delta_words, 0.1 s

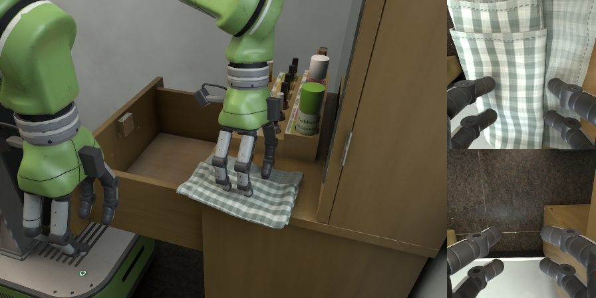R -183 353 321, 0 100 0, 30 0 95, 37, tips 19 -27 147, 18 27 147, -18 26 147, -18 -27 146. L 41 363 441, 2 98 -21, 50 17 85, 50, tips 18 33 147, 18 -33 146, -18 -33 147, -18 33 147. Base. Camera 564, 1 57 82, 100 -1 0

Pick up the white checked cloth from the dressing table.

R right 0 open 1t500500500i500500500m500500500r500500500 L right 0 tipaway 0 close 9t500495500i500505500m500505500r500495500 B500500500
